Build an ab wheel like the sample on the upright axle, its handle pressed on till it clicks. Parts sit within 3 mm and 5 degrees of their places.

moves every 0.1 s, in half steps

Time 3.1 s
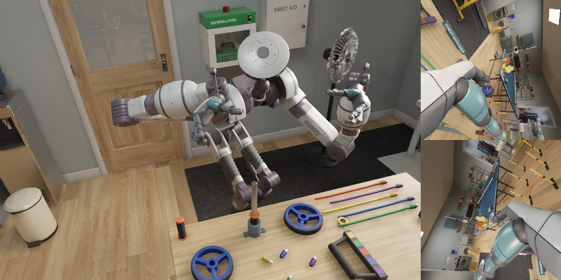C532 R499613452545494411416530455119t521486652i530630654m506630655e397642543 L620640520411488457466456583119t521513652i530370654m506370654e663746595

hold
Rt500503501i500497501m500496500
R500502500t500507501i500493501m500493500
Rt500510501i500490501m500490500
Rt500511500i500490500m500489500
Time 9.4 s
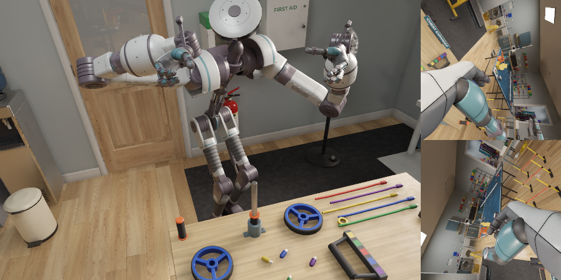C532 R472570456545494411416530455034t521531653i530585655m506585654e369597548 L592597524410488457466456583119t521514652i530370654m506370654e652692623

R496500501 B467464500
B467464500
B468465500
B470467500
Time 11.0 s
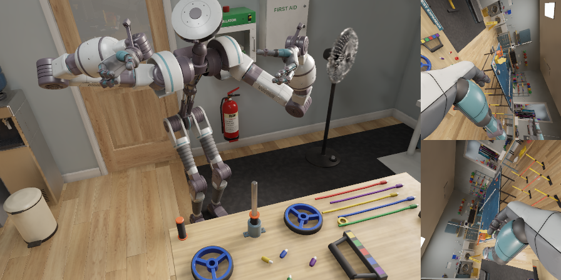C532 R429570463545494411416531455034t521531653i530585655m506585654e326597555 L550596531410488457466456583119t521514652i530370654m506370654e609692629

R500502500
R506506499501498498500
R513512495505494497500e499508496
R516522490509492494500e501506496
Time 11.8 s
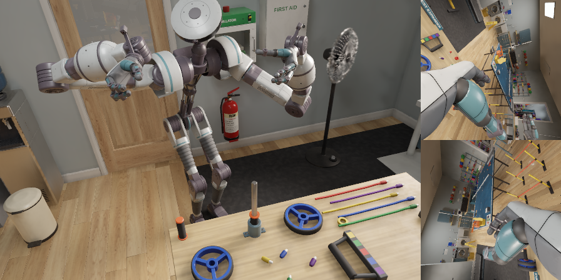C532 R437580460556498417427545450034t521531653i530585655m506585654e327601552 L549596531410488457466456583119t521514652i530370654m506370654e609692629

R552558487522476474500e502528485
R558562492526474471500e502534483
R565562498531472466500e503536481
R573562503534470461500e505540478
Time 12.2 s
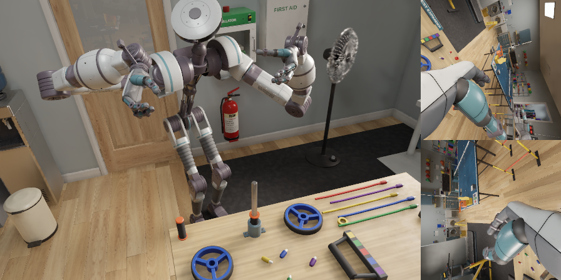C532 R450593459570498429450570449034t521531653i530585655m506585654e327608548 L549596531410488457466456583119t521514652i530370654m506370654e609692629

R576560508535470456500e505542480
R580554515537470452500e509548477
R583546521542470446500e509546477
R584534524546470443500e511544477
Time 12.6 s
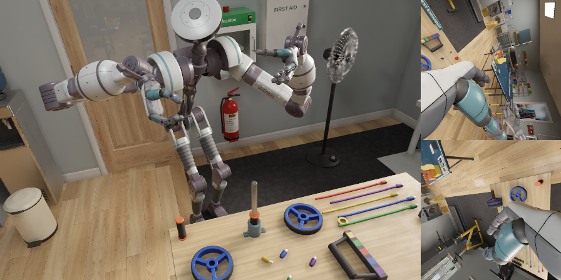C532 R466603462581490442484591462034t521531653i530585655m506585654e329618543 L549596531410488457466456583119t521514652i530370654m506370654e609692629

R580524525549472438500
R576514524552476436500
R569500520553478433500
R561494512557480430500e519550477
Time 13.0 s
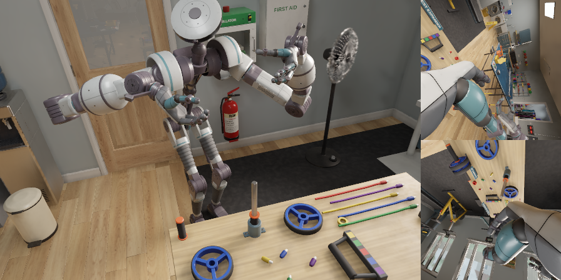C532 R485606468580469449539592506034t521531653i530585655m506585654e333631537 L549596531410488457466456583119t521514652i530370654m506370654e609692629

R550486502560484427500e519548479
R539480490562488427500e521552478
R527482477565492428500e525560477
R517486461567496428500e531564476
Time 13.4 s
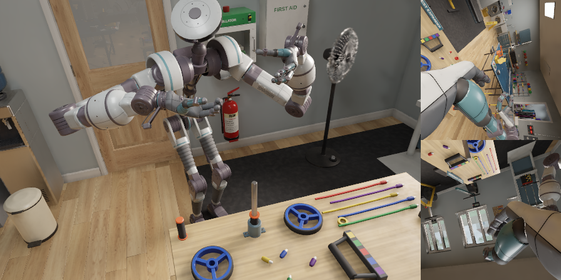C532 R493602466563456436577546545034t521531653i530585655m506585654e338641532 L549596531410488457466456583119t521514652i530370654m506370654e609692629

R509498446571498429500
R503512435571502431500
R498530426572506435500e536564481
R495546421573510437500
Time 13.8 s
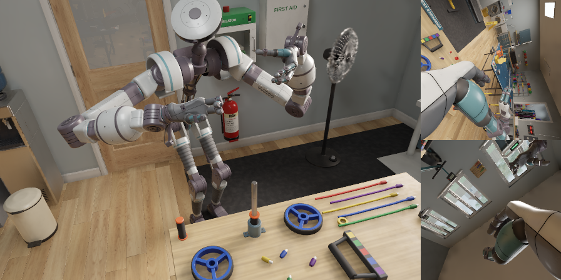C532 R492605451542471414584476549034t521531653i530585655m506585654e345654527 L549596531410488457466456583119t521514652i530370654m506370654e609692629

R492566419574514440500
R493588421573516447500
R494604427572518451500e540554486
R497620437571520456500e540550488
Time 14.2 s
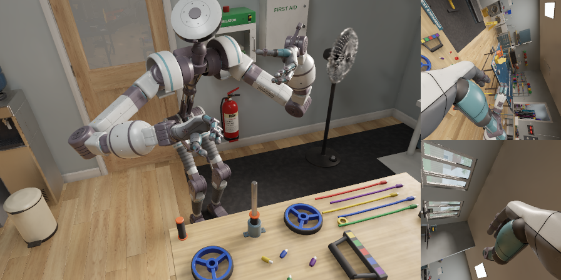C532 R490625433527509404566426512034t521531653i530585655m506585654e354667524 L549596531410488457466456583119t521514652i530370654m506370654e609692630

R500628449568520460500e541550490
R501634463566522467500e539544490
R504640476566524473500e539540490
R504636491561524479500e537536493
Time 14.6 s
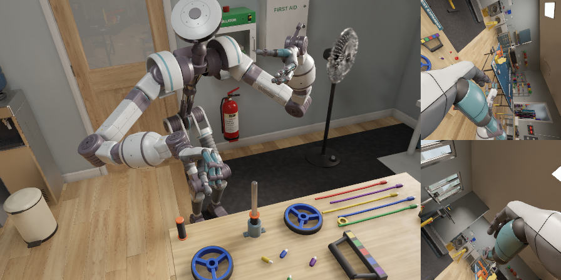C532 R490656425520550416543418462034t521531653i530585655m506585654e362676522 L549596531410488457466456583119t521514652i530370654m506370654e609692629

R504632501556524484500e536536495
R502624510551522489500e534534496
R502616518548520492500e530530497
R499606523542518496500e526526498
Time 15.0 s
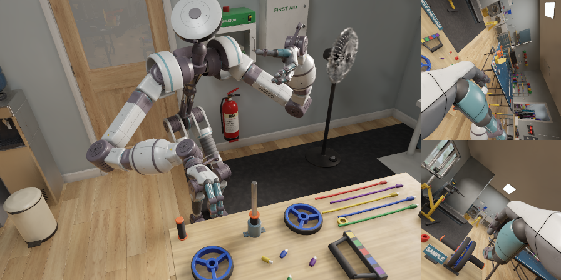C532 R491685428514577438527437428034t521531653i530585655m506585654e369684522 L549596531410488457466456583119t521514652i530370654m506370654e609692629

R498592527537518499500e524524498
R497580528533516502500e522520499
R498566527530512503500
R498556525523510502500
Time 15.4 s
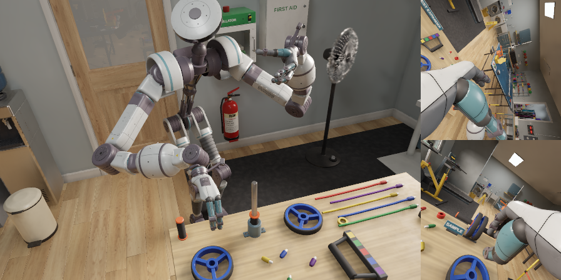C532 R490702434509589456519455413034t521531653i530585655m506585654e373688522 L549596531410488457466456583119t521514652i530370654m506370654e609692629

R497546521519508503500
R498534517515506502500
R499522513511504501500
R500512508
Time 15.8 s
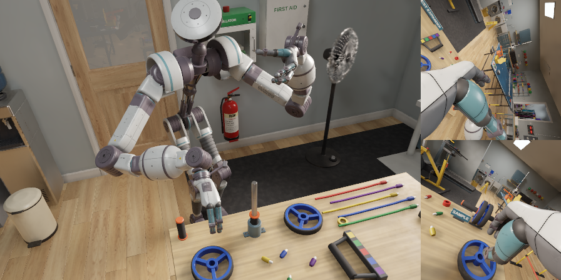C532 R489712440505595468514468406034t521531653i530585655m506585654e375691522 L549596531410488457466456583119t521514652i530370654m506370654e609692629

hold
R500500500
hold
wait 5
R494516501
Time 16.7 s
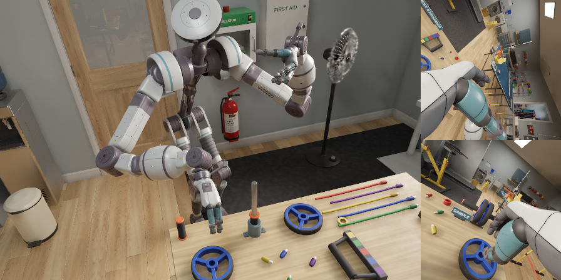C532 R489712440505595469514468406034t521531653i530585655m506585654e376692522 L549596531410488457466456583119t521514652i530370654m506370654e609692629

R484536504e480500511
R477552506e471500517
R472560505
R473568507
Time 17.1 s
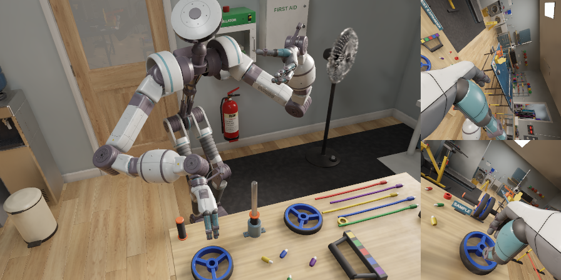C532 R485723441505595469514468406034t521531653i530585655m506585654e371692526 L549596531410488457466456583119t521514652i530370654m506370654e609692629

R477570506
R484570502
R490570500e496514516
R496564499
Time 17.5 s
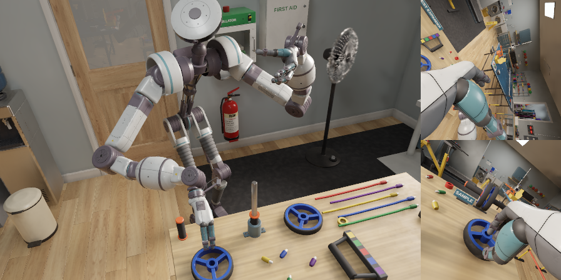C532 R481738442505595469514469406034t521531653i530585655m506585654e367696531 L549596531410488457466456583119t521514652i530370654m506370654e609692629

R499554496
R501540498
R502526500
R500512500
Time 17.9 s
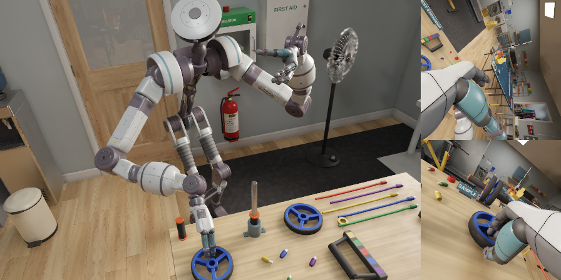C532 R481747441505595469514468406033t521531653i530585655m506585654e369699533 L549596531410488457466456583119t521514652i530370654m506370654e609692629

hold
R501510498
hold
Rt500500501i500498500m500499500 L503504495
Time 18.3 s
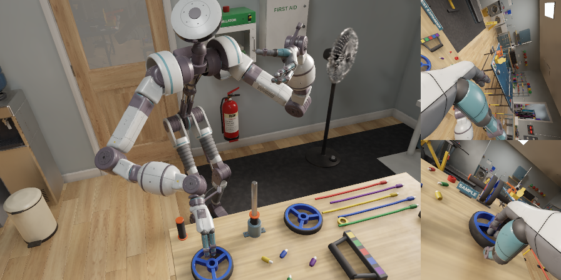C532 R481747441505595469514469406032t521532653i530585655m506585654e369699533 L549596531410488457466456583119t521514652i530370654m506370654e609692629

R500508494t501503501i500495500m500495500 L514524488503496497500
R501504489t501504500i500495500 L524548480508492492500
Rt500499500i500495500m500495500 L534568473514490488500
R503504495t500498500i500495500m500495500 L542580469515486486500
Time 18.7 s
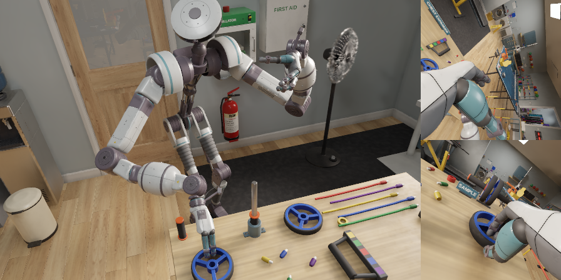C532 R481747440505595469514469406025t521535653i530580655m506580654e369699532 L554606527412495453460454579119t521514652i530370654m506370654e610693634

Ri500495500m500495500 L544584469517484484500
Ri500495500m500495500 L542584469517484484500
Ri500495500m500495500 L542584469518484483500
Ri500495500m500495500 L543584467518482481500
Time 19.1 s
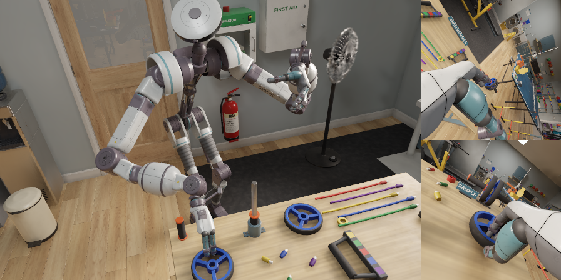C532 R482747440505595469514469406019t521534653i530574655m506574654e370699532 L564625520418512443446450568119t521514652i530370654m506370654e612693642

Ri500494500m500495500 L541582467518480481500
Ri500494500m500495500 L539584468520480481500
Ri500494500m500495500 L541582467520482481500
Rt501506499i500495498m500499499 L541582467520482481500
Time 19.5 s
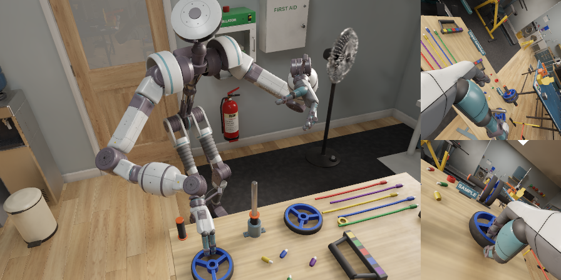C532 R482747440505595469514468406014t521534653i530569655m506569655e370699532 L572642514428529436432450554119t521514652i530370654m506370654e614692644

Rt502520495i500488495m500496497 L539584468521480478500
R500500500t504532489i499482491m500492495 L539584466521480478500
R500474500t504534488i499478490m501490495 L538582464519480479500
R502442501t504534487i499477489m501488494e492476485 L539582466519480479500
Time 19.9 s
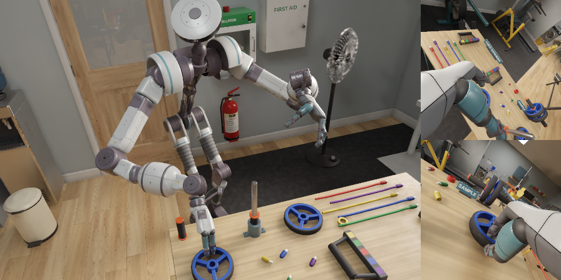C532 R482745440505595469514469406010t520537652i528567655m506569654e369699532 L583664505446551433417456534119t521514652i530370654m506370654e614692642

R508414508500498500500t505533488m501488495e493468479 L537582468520480481500
R514402515m500490496e499470478 L537582468520480481500
R519400520500496500500e502472477 L539584466519480479500
R522400523500494500500e504472476 L538584464519480479500
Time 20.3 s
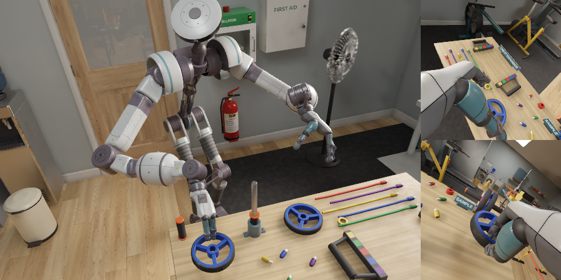C532 R484725443505595469516469406009t519537653i527567654m506567654e369692527 L593683498464568436408465515119t521514652i530370654m506370654e612691636

R525402525500492500500e507474478 L538586462520480481500
R527404526500492500500e513476476 L538584464520480481500
R528406530500492500500e517478475 L536584464520482481500
R528406530500490500500e520480474 L538586464518482481500
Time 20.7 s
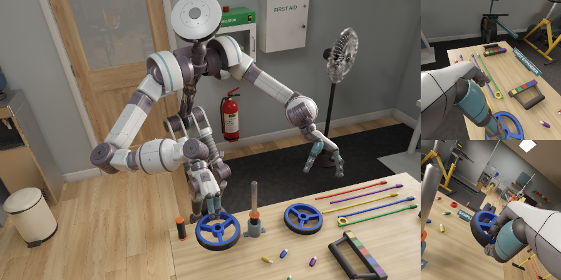C532 R490704449507595470521469407009t520537653i527567654m506567654e371687522 L602703491483581444403478498119t521514652i530370654m506370654e608691627

R530404528500490500500e524480471 L538586464516482482500
R530406530500492500500e530478470 L538586462516484482500
R530406530500492500500e534478469 L538584462517484484500
R528410528500492500500e536478470 L538582464515484484500
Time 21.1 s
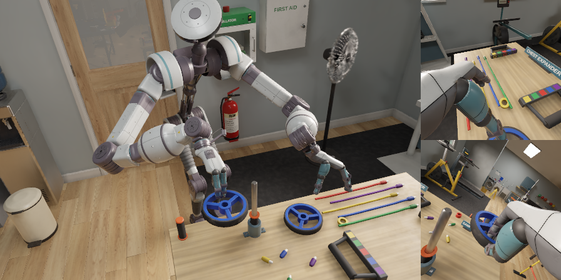C532 R497683455509595470527469409009t520537653i527567654m506567654e378682516 L612722483500589454402492484119t521514652i530370654m506370654e602692616

R525426525500494500500e535484475 L532572470511488487500
R519442518e528486479 L523552476508492490500
R509468510500498500500 L511528487
L501510496500498498500
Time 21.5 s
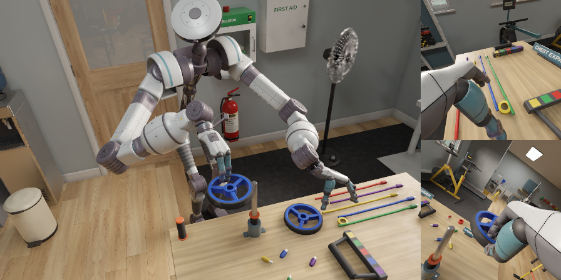C532 R501671459510595471530469410009t520537653i527567654m506567654e384679511 L618734479509591461403500477119t521514652i530370654m506370654e597692608

hold
hold
hold
Li499500500m500508500
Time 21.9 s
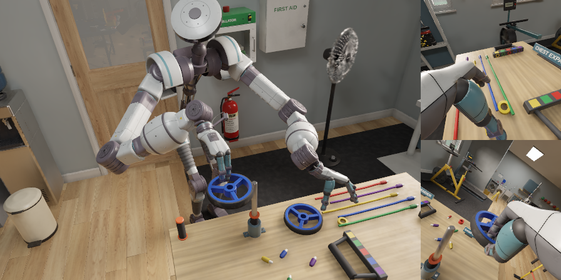C532 R501671459510595471530469410009t520537653i527567654m506567654e384679511 L617734479510591460403500477119t521514652i530370654m506370654e596692608

Li496500500m500539493
L500498500i493500499m501567467
Li493500499m502561446
Li497500500m499534453
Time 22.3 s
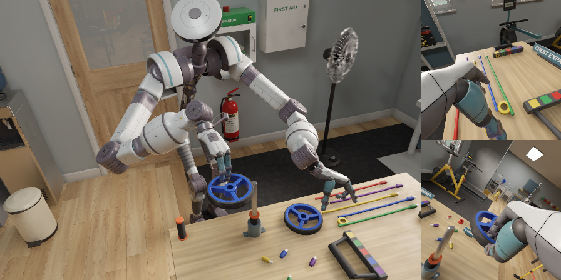C532 R501671459510595471530469410009t520537653i527567654m506567654e384679511 L617734479510591460403500477087t521514652i524371653m507441612e596692608

Li497498499m500508474
Li498500500m501502490
Li499500500m501501494
hold
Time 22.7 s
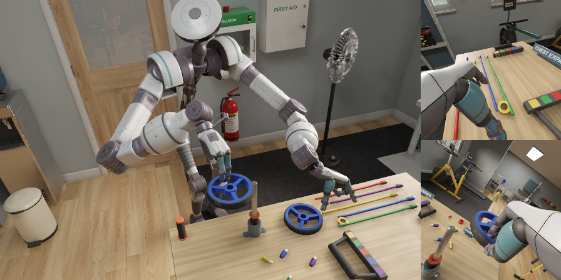C532 R501671459510595471530469410009t520537653i527567654m506567654e384679511 L618734479510591460403500477086t521514652i522370653m508445594e596692608

R510498508 Lt500497501i500510502
R524498521 Lt500493502i500511502
R539500534 Lt500490501i500509501
R552500543 Lt500489501i500507500
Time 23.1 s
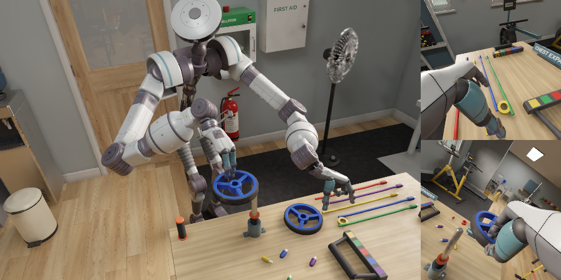C532 R507671465510595471531469410009t520537653i527567654m506567654e389681510 L617734479510591460403500477071t522505654i522382655m508446593e596692608

R557502548500500502500 Lt500490500i500508500
R560502549 Lt500490500i500510500
R557502548500500502500e569508487 Lt500490500i500510500
R552506545e561506489 Lt500490500i500511500
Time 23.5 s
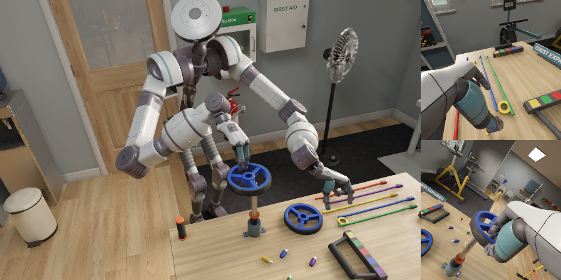C532 R519672475509595471531470410009t520537653i527567654m506567654e404684507 L618734479510591460403500477052t522493654i522394655m508446593e596692608

R539510534500500502500e546508495 Lt500491500i500504500
R523518519 Lt500491500i500504500
R508514506 Lt500500499i500503500
Lt500490499i501516499m500500497
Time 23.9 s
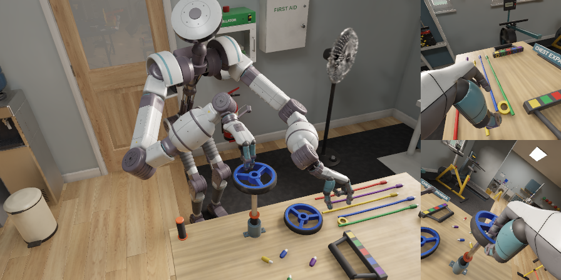C532 R524675479508596472531471410009t520537653i527567654m506567654e410686507 L618734479510591460403500477042t522485653i522401655m508446593e596692608

Lt500501500i500502500m500500499
Lt500499500i499500500
R500500502 Lt500501500i499494500m500500502
Lm500500501
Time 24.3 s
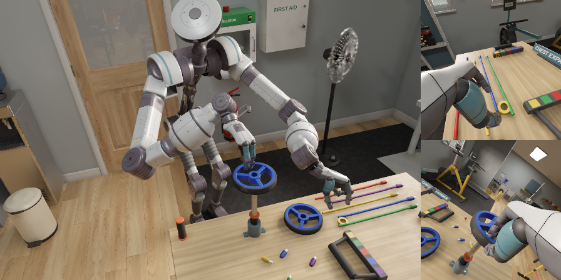C532 R524675479508596472531471410009t520537653i527567654m506567654e410686507 L618734479510591460403500477038t522483653i521403655m508446593e596692608

hold
L502500500
hold
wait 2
R500502502
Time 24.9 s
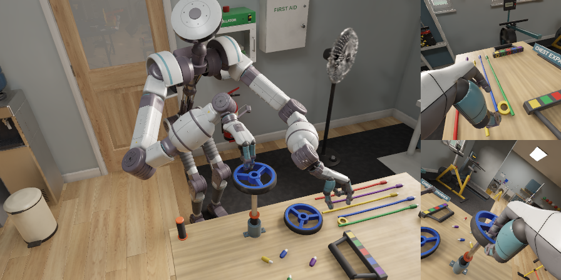C532 R524675479508596472531471410009t520537653i527567654m506567654e410687507 L618734479510591460403500477038t522482653i521402654m508446593e596692608

R500506502
R500510500
R500512500
R500510500
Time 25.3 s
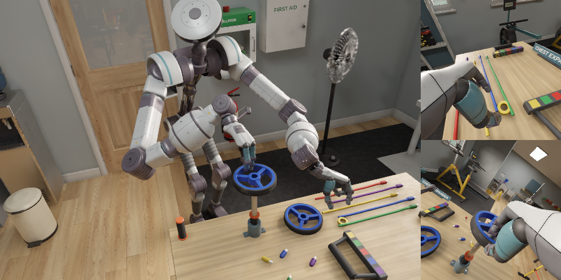C532 R524677479508596472531471410009t520537653i527567654m506567654e410688508 L618734479510591460403500477038t522482653i521402654m508446593e596692608

R500510500
R500510500
R500508500
hold
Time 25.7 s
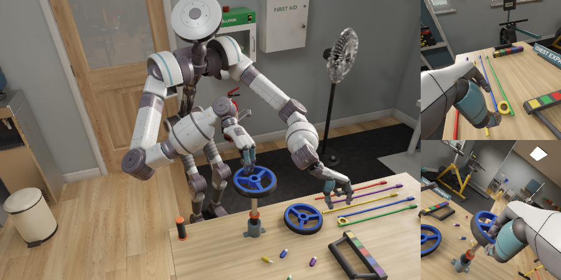C532 R524679479508596472531471410009t520537653i527567654m506567654e409689509 L618734479510591460403500477038t522482653i521402654m508446593e596692608

hold
R500514500
R500532500
R498548500
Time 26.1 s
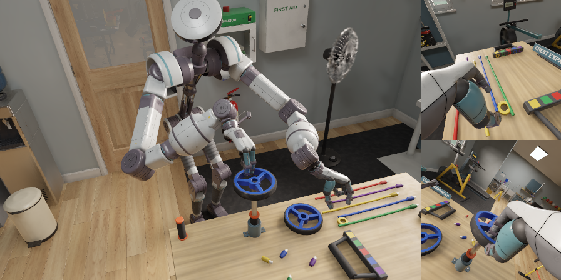C532 R524683479508596472531471410009t520537653i527567654m506567654e408690510 L618734479510591460403500477038t522482653i521402654m508446593e596692608

R498554500t504534488e479516515
R500562500e477516516
R500566500e478520520
R500568500e481524521
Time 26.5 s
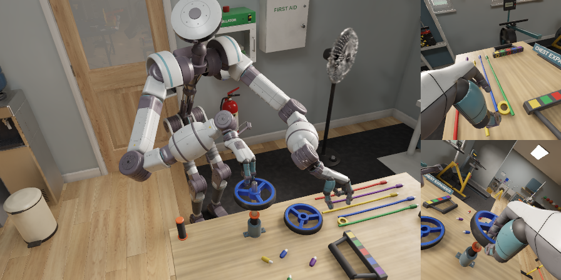C532 R524697479508596472531471409009t519538653i527567654m505567654e403695514 L618734479510591460403500477038t522482653i521402654m508446593e596692608

R500566500e482524521
R500566502e482522521
R500562500
R500554500
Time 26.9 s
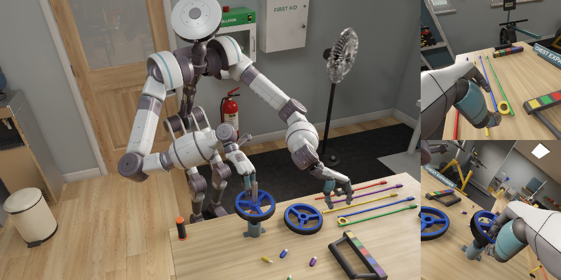C532 R524711479508596472531471410009t519538653i527567654m505567654e399699518 L618734479510591460403500477038t522482653i521402654m508446593e596692608

R500544502
R500530500
R500520500
R500510500
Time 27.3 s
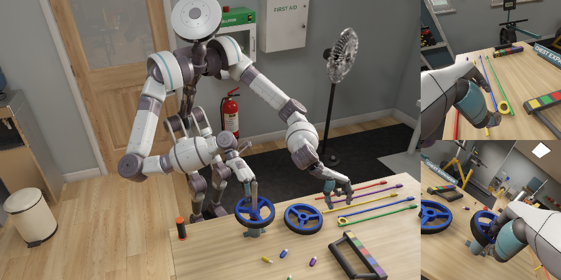C532 R524719479508596472531471409009t519538653i527567654m505567654e398702521 L618734479510591460403500477038t522482653i521402654m508446593e596692608

hold
hold
hold
R500500500500500500500t502518495i501488495m500495497 L505510488
